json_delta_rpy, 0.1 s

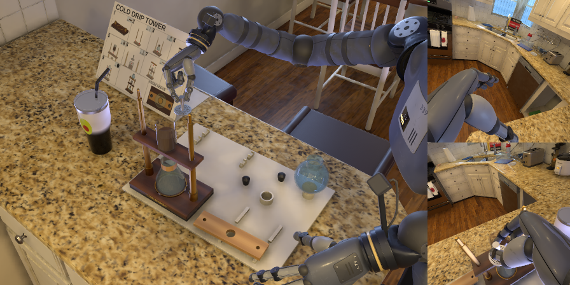R 645 -178 340, -14 69 -71, 98 19 -1, 1, tips 15 36 124, 16 59 126, 6 45 64, -10 42 56, -22 41 51. L 451 368 438, 63 -50 -59, -65 -76 -5, 96, tips 15 12 123, 21 -106 124, 4 -106 125, -13 -107 122, -28 -104 102. Base. Camera 552 806 1110, 1 -73 -69, -100 -1 0

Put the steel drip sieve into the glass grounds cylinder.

{"right": {"position": {"x": 11.1, "y": 7.5, "z": 2.0}, "rotation": {"roll": -0.2, "pitch": 0.0, "yaw": 0.9}, "grip": 0.00}}
